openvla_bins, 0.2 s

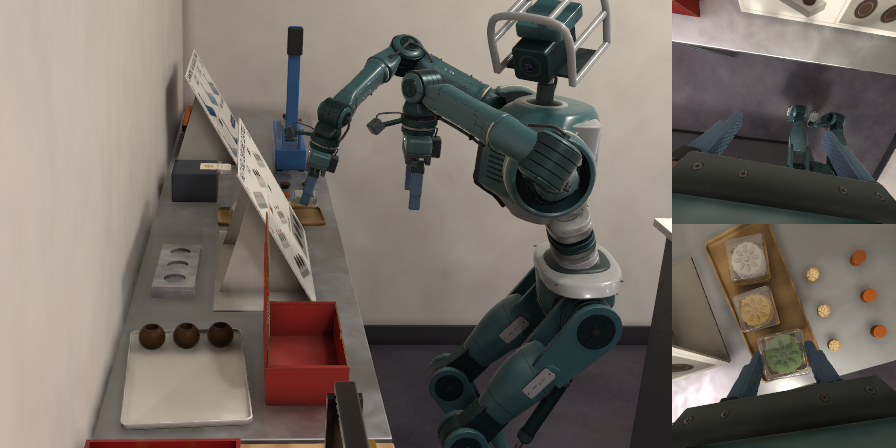R -71 -67 2229, -32 89 32, 2 -33 94, 56. L 147 -59 1822, -6 94 34, 1 -34 94, 110. Base. Camera 1633, 5 -94 -34

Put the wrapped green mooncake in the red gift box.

130 90 114 131 110 118 107 128 128 128 128 128 128 255 128 128 128
